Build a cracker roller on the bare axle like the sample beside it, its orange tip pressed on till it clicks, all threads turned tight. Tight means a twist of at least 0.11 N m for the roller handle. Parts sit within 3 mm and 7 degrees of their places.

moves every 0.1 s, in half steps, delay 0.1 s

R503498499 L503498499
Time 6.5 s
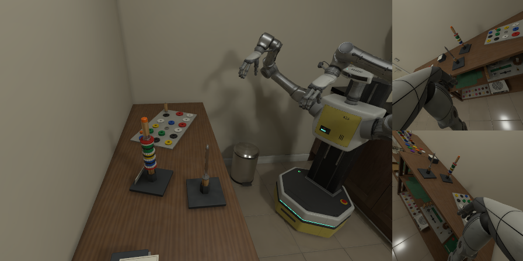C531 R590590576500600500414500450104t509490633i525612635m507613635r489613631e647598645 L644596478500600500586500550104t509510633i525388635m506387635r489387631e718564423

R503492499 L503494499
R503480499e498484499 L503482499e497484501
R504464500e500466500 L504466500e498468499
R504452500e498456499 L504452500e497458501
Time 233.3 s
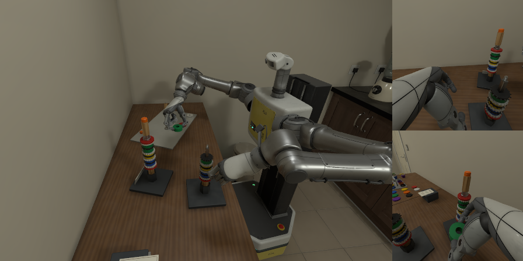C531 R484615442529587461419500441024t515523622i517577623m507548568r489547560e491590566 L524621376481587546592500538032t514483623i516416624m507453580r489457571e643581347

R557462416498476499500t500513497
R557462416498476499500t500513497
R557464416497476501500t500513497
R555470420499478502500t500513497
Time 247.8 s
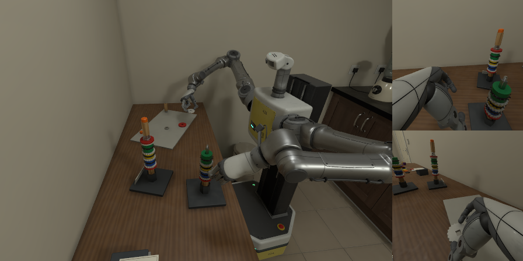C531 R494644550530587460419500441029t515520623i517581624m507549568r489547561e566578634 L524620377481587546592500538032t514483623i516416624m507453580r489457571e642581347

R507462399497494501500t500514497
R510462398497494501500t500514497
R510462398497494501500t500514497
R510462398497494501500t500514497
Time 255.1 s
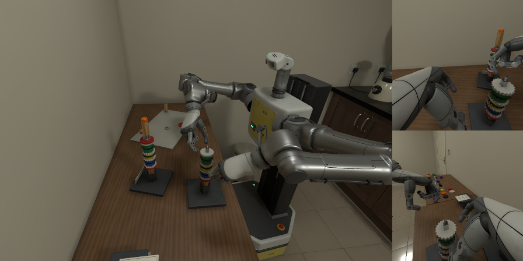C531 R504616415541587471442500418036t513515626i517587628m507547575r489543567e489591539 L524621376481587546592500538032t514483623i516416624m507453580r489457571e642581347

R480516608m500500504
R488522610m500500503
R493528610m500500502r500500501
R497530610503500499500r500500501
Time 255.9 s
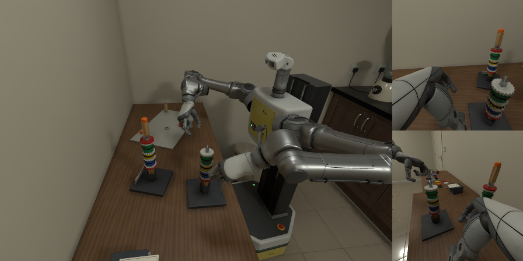C531 R499628461541587471442500419036t513515626i516587628m507547580r489543571e496600585 L524621376481587546592500538032t514483623i516416624m507453580r489457571e643581347

R491532609503500499500
R487532607
R485532607
R483534607501500498500
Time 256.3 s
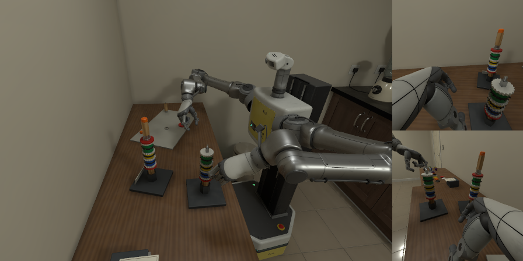C531 R496636486541587471441501419036t513515626i516587628m507547580r489543571e509602606 L524621376481587546592500538032t514483623i516416624m507453580r489457571e643581347

R480534608e573490578
R478534607
R476534604502500501500
R474534603
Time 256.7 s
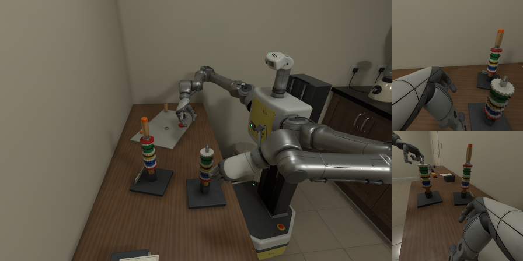C531 R491643509541587471441501419036t513515626i516587628m507547580r489543571e524600621 L524620376481587546592500538032t514483623i516416624m507453580r489457571e643581347

R471534604503502499500
R471536604
R472538602
R470538601
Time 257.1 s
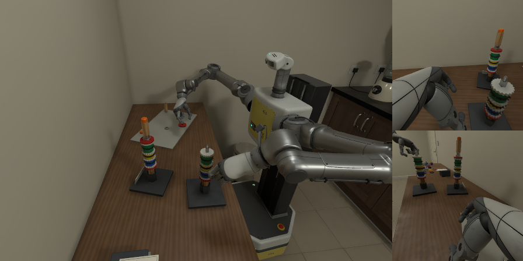C531 R486650528541586471440501420036t513515626i516587628m507547580r489543571e537598629 L524620376481587546592500538032t514483623i516416624m507453580r489457571e642581347

R469540599
R469542599
R473544591502500501500e514500507
R477546578
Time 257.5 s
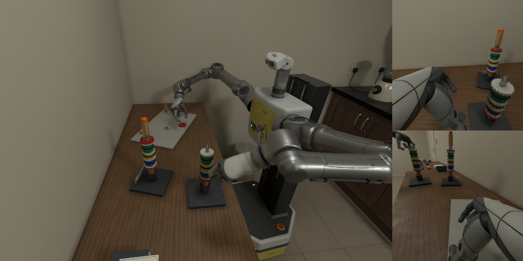C531 R479659549541586471440501420036t513515626i516587628m507547580r489543571e543598632 L524620377481587546592500538032t514483623i516416624m507453580r489457571e642581347

R486542556
R495536533
R499524515
hold
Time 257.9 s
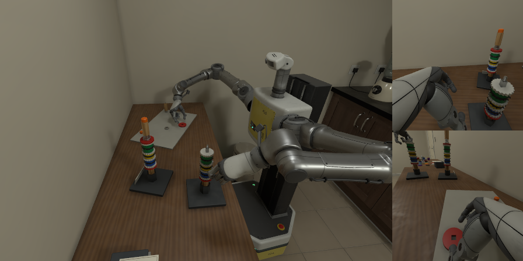C531 R477668557541587471440502420036t513515626i516587628m507547580r489543571e543600633 L524620377481587546592500538032t514483623i516416624m507453580r489457571e642581347

hold
R503498499
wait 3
R501498498
hold
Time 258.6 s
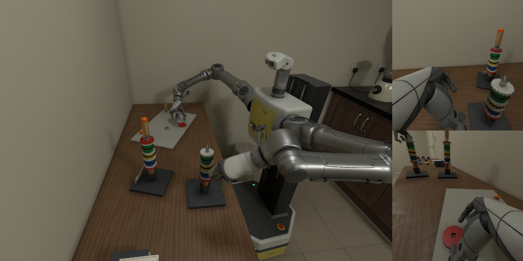C531 R477668557541587471440502420036t513515626i516587628m507547580r489543571e543600633 L524620377481587546592500538032t514483623i516416624m507453580r489457571e642581347

hold
hold
R511512492500502500500
R518526486
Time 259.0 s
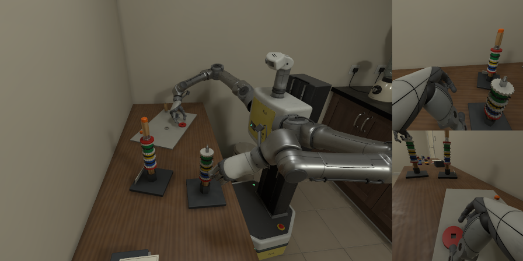C531 R477669556541587471439502420036t513515626i516587628m507547580r489543571e543600633 L524620377481587546592500538032t514483623i516416624m507453580r489457571e642581347

R513524491
R505516498
hold
hold
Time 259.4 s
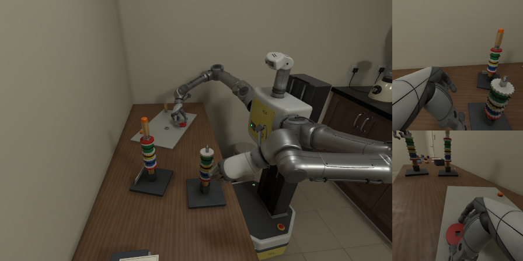C531 R479673555541587471439502421036t513515626i516587628m507547580r489543571e543601633 L524620377481587546592500538032t514483623i516416624m507453580r489457571e642581347

hold
Rt501503497i500497497
Rt501505496i500495496
hold
Ri501496499
Rt499497503i500499500
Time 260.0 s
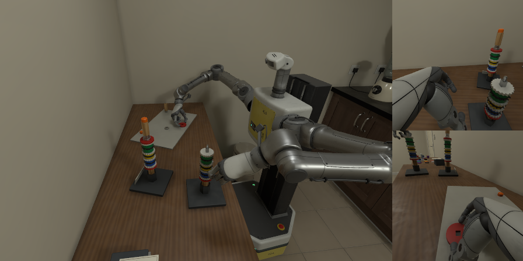C531 R479673555541587471439502421031t514518622i516582624m507547580r489543571e543601633 L524620377481587546592500538032t514483623i516416624m507453580r489457571e642581347

R503500499t500503503i501496499m500500499r500500499
Rt500510501i501490497m500500497r500500497
Rt500509499i501492497m500500496
R502500501t500506499i501494498r500500497
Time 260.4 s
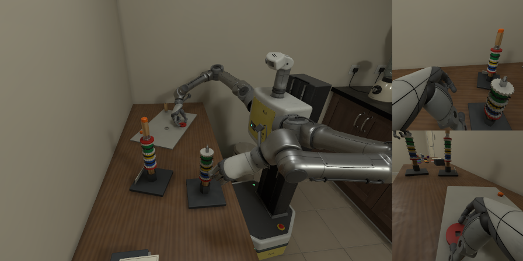C531 R479672555541587471439502421030t514518625i516581624m507547578r489543569e543601633 L524620377481587546592500538032t514483623i516416624m507453580r489457571e642581347

Rt500507499m500500497r500500497
Rt500508499i501493498m500500497r500500497
Rt500510498i501490498m500500497r500501497
Rt500511497i501490497m500500497
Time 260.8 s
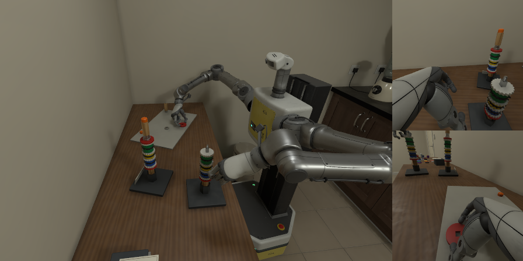C531 R479672555541587471439502421030t514518625i517581624m507547573r489544565e543601633 L524620376481587546592500538032t514483623i516416624m507453580r489457571e642581347

Rt501512497i502489497r500501498
R502498501t501512497i502488496m500501498r500501498
R502494501t501513497i502487496m500501498
R502490501t501514497i502486496r500501498
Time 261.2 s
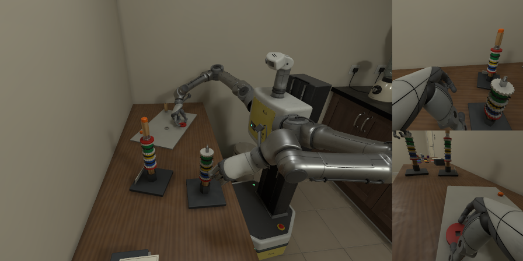C531 R479672555541587471439502421031t514518624i517581624m507548570r489545563e543601633 L524620377481587546592500538032t514483623i516416624m507453580r489457571e642581347

R503482499t501515497i502485496m500500498
R503472499t501515497
R500464500t501515497r500501499
R500468500t501515497m500500499
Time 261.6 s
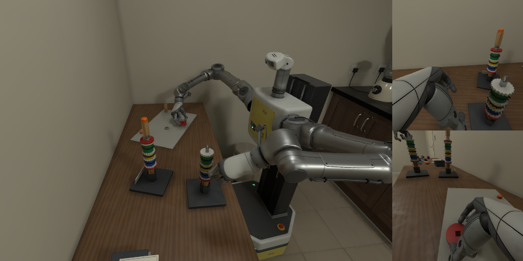C531 R479667555540587471439502421031t514518624i517581624m507548569r489546561e544599633 L524620377481587546592500538032t514483623i516416624m507453580r489457571e642581347

R502482501t501515497
Rt501515497
Rt501515497
Rt501515497
R502488492t501515497
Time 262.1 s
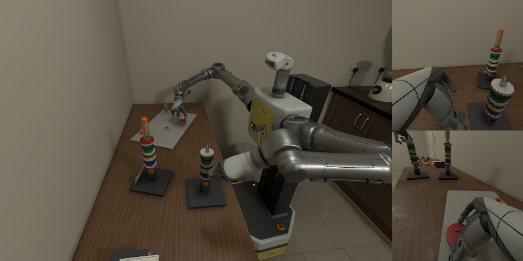C531 R479665555541587471439502421031t514518624i517581624m507548568r489547561e544598633 L524620377481587546592500538032t514483623i516416624m507453580r489457571e642581347

R505470476500498500500t501515497
R510452453500496500500t501515497
R514444427500494500500
R516442410500492500500e461504481
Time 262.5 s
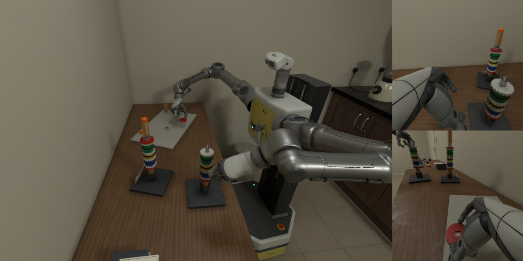C531 R480657545541587472441502419031t514518624i517581624m507548568r489547561e542598632 L524620377481587546592500538032t514483623i516416624m507453580r489457571e642581347

R517446402500492500500e453508477
R518448400498492499500e447512472
R518450400498492499500e440510464
R518452400499492502500
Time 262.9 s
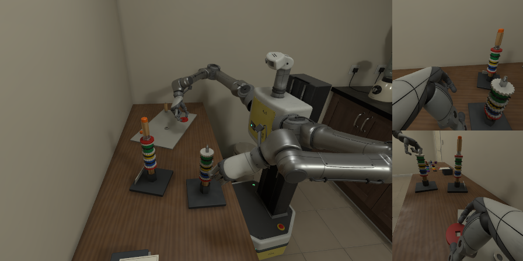C531 R484645521544587476447503415031t514518624i517581624m507548568r489547561e531599626 L524620377481587546592500538032t514483623i516416624m507453580r489457571e642581347

R518452400499492502500
R518454400498492499500
R516456399498492499500
R516456399497494501500
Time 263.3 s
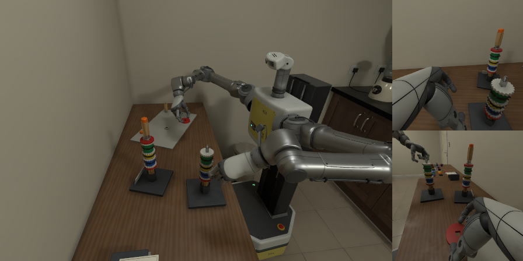C531 R487635500545587478453503412031t514518624i517581624m507548568r489547561e516601614 L524621376481587546592500538032t514483623i516416624m507453580r489457571e642581347

R519456398499494502500e436490426
R519456398499492502500
R519456398497492501500
R518458400498492499500
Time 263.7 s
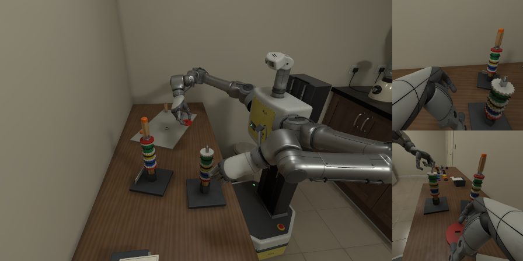C531 R491626477546587481458503409031t514518624i517581624m507548568r489547561e502599597 L524621376481587546592500538032t514483623i516416624m507453580r489457571e643581347

R518458400498494499500
R518458400497494501500
R519460398497492501500e464478400
R519460398499492502500e472470395
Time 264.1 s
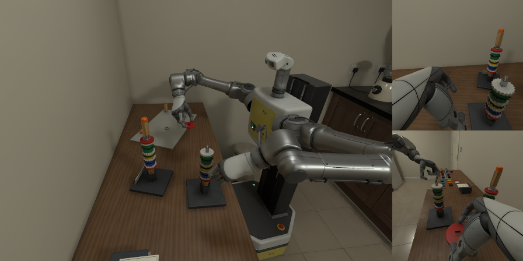C531 R494619458547586483463503407031t514518624i517581624m507548568r489547561e493595576 L524621376481587546592500538032t514483623i516416624m507453580r489457571e643581347

R517458397499494502500
R516460399497494501500
R516462399497492501500
R518464400497492501500
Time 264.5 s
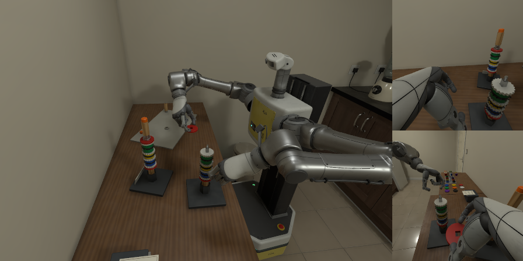C531 R498610433548587487469503405031t514518624i517581624m507548568r489547561e489590552 L524621376481587546592500538032t514483623i516416624m507453580r489457571e643581347

R519464398499494502500
R517470402497494501500e512478394
R515482411497494501500
R511492432
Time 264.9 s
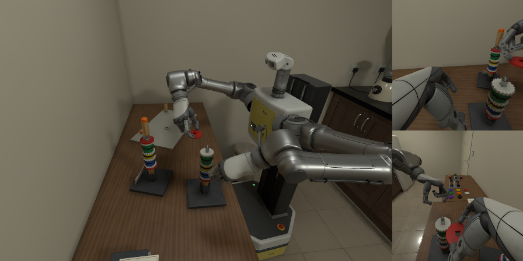C531 R501605414549587489474503404031t514518624i517581624m507548568r489547561e492585530 L524621376481587546592500538032t514483623i516416624m507453580r489457571e643581347

R507502454
R503506477
R501504494
R502500501500500500500
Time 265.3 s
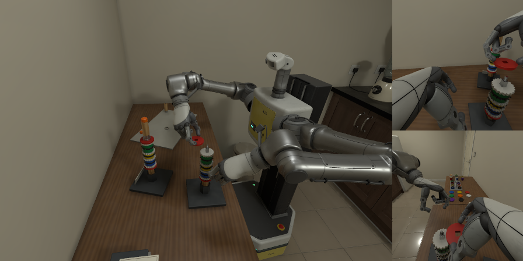C531 R502606407548587489474502404031t514518624i517581624m507548568r489547561e493586523 L524621376481587546592500538032t514483623i516416624m507453580r489457571e642581347

hold
hold
R519498498
R538498496
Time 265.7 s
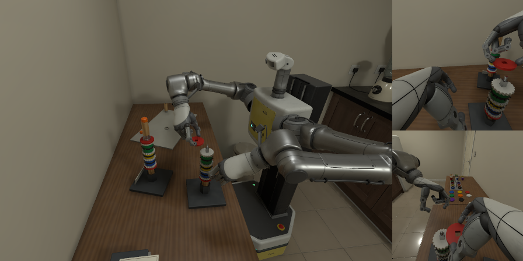C531 R505606406548587489474503404031t514518624i517581624m507548568r489547561e493586523 L524621376481587546592500538032t514483623i516416624m507453580r489457571e643581347

R548498493
R546498492500502500500
R534498494
R519500498
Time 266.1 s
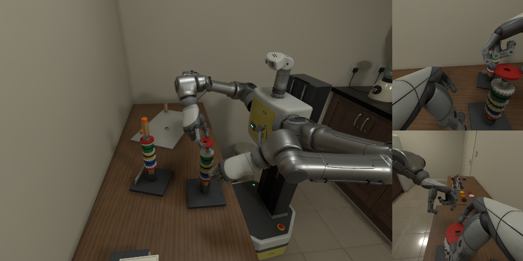C531 R512606405548587489473503404031t514518624i517581624m507548568r489547561e494584522 L524621376481587546592500538032t514483623i516416624m507453580r489457571e643581347

R508504502
R503508504
R501512503e499504502
R501516503
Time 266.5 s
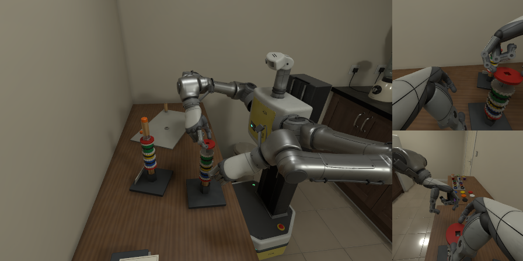C531 R513608404548587489473503404031t514518624i517581624m507548568r489547561e493585522 L524621376481587546592500538032t514483623i516416624m507453580r489457571e642581347

R503516504
R503516504
R501518503t504515498i501485495
R501520503
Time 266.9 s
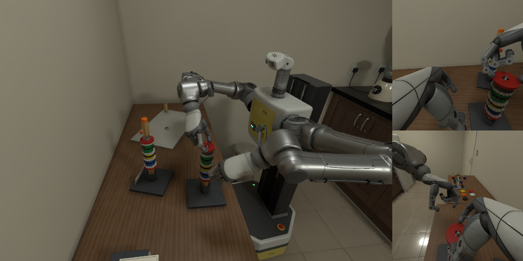C531 R513612405548587489473503404031t514518624i517581624m507548568r489547561e493586522 L524621376481587546592500538032t514483623i516416624m507453580r489457571e643581347

R501516503
R503510504t503512498i501489496
R503504504t501504499i500496499
Rt500499500i500501500
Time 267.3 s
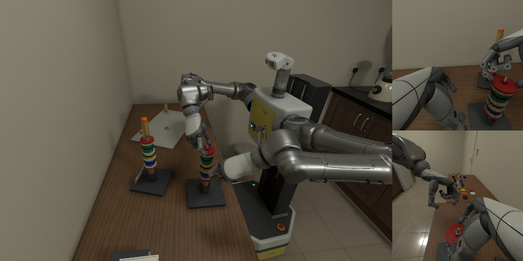C531 R513615405549587489473503404031t514518625i516581624m507548568r489547561e492588523 L524621376481587546592500538032t514483623i516416624m507453580r489457571e643581347

Rt500499501
Rt500499502i500502500
Rt500499501
Rt500498502i500503502
hold
Rt500498501
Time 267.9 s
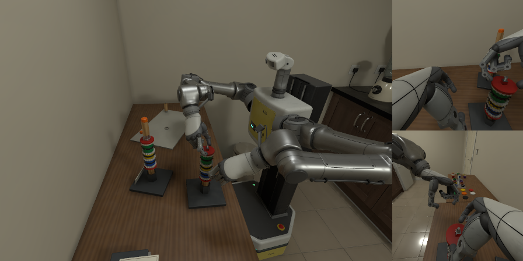C531 R513615405548587489473503404036t513515627i516585625m507548568r489547561e492588523 L524621376481587546592500538032t514483623i516416624m507453580r489457571e643581347

Rt500498500
Rt500497501
Rt500499501i500501501m500500501r500499501
Rt500501500i500502502m500499506r500498505
Rt501502499m500498508r500499506
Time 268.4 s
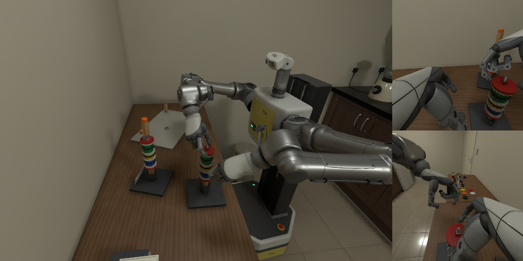C531 R513615405548587489473503404038t513513628i516586626m507548569r489546561e492588523 L524621376481587546592500538032t514483623i516416624m507453580r489457571e643581347

R499498502t501502498m500499508r500499506
R488492507m500500505r500499505
R472486515t500500499
R455480533m500500502r500499502
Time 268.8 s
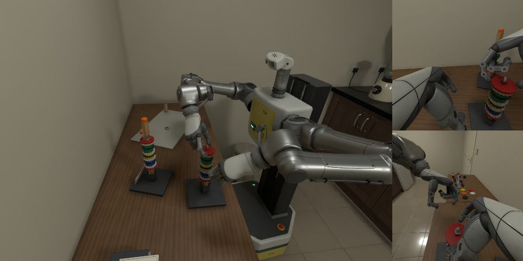C531 R511614405549587489473503404035t514515626i516587627m507547578r489544569e492588523 L524621376481587546592500538032t514483623i516416624m507453580r489457571e643581347

R443478552500502500500t500501499i500498498m500500502r500499502
R441484574498504499500t501504496i500494496e489502564
R443498592499506502500t502508496i501492496r500500501
R451510600499508502500t502510497i501490498
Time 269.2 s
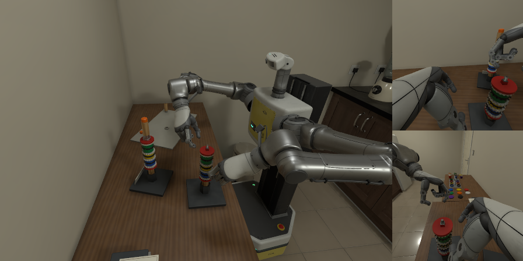C531 R499611417548587487471502404031t514518624i516583624m507547580r489543571e490589537 L524621376481587546592500538032t514483623i516416624m507453580r489457571e643581347

R454518602500508500500i500496500
R457524601500508500500t501505500i500496500
R459528600500506500500t498495502i500497499e503524593
R461532601501506498500t499493500i500499500e509522591
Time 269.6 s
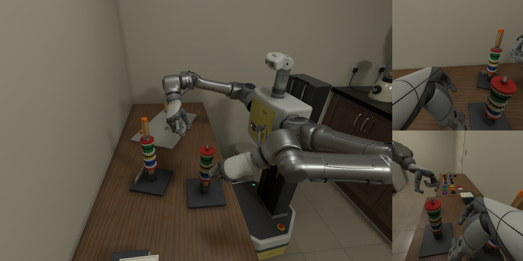C531 R488617441547587483464501407019t516525622i517575623m507547580r489543571e489594558 L524621376481587546592500538032t514483623i516416624m507453580r489457571e643581347

R461532601501506498500t500498500i500499500
R461534601500508500500t501505499
R461536601502508501500t500505499i500497499
R463538602502508501500t500509498i501491497m500500497r500500497
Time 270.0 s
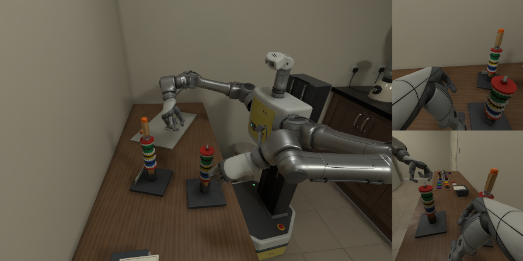C531 R479624462546587480459501409019t516525622i517574623m507547580r489543571e493600578 L524621376481587546592500538032t514483623i516416624m507453580r489457571e643581347

R464538600500506500500t500502500i500501500m500500501r500501500e528520574
R465538599500506500500m500500501r500500501e532520571
R467540599500508500500i499505502e533518565
R467542599500508500500e537516565
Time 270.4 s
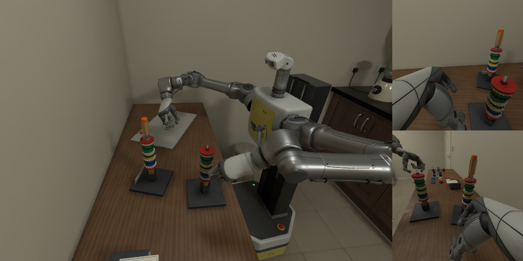C531 R472632480544587478455500411016t516528622i518574623m507547580r489544571e500604595 L524621376481587546592500538032t514483623i516416624m507453580r489457571e643581347

R466542601500506500500
R465540599500506500500
R465542599500508500500
R466544597503508499500
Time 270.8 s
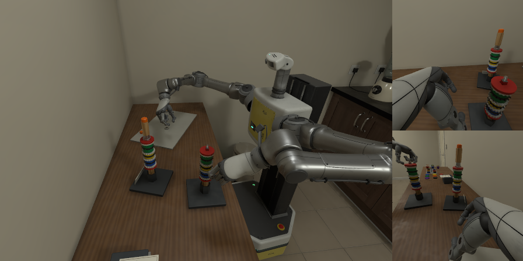C531 R464642504543586474449500414017t516527622i517574624m507547580r489543572e509608607 L524620376481587546592500538032t514483623i516416624m507453580r489457571e643581347

R468546598502508501500
R468546598500508500500e530512535
R468548596500508500500e528508529
R469550594500508500500
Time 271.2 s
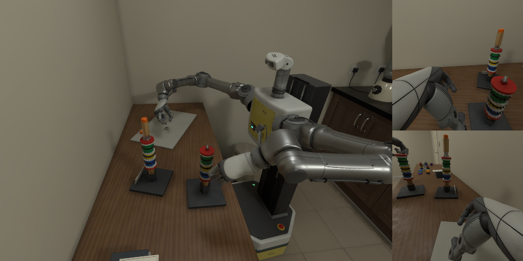C531 R456652524542586472444500417017t516527622i517574624m507547580r489543572e516610615 L524620377481587546592500538032t514483623i516416624m507453580r489457571e643581347

R472554593500506500500
R475550583500506500500
R482546569502506501500
R489540546
